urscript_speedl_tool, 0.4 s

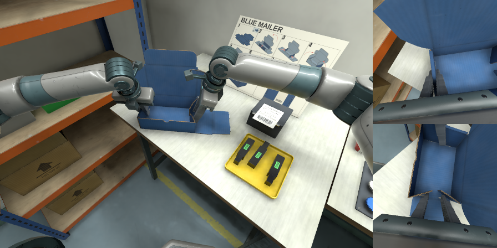R 38 495 488, -26 95 16, 11 -14 98, 39. L -169 504 510, 4 93 37, 99 0 -11, 9. Base. Head 9 48. Camera 526, 0 75 66, 100 0 0

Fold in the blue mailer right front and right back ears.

speedl(in_tool([0.060, 0.006, 0.019, -0.01, -0.01, -0.03]), a=5) # right
rq_move(55) # right
speedl(in_tool([0.000, 0.000, 0.000, 0.00, 0.00, 0.00]), a=5) # left
rq_move(254) # left
set_base([0.000, 0.000, 0.000])
set_head([0.00, 0.00])
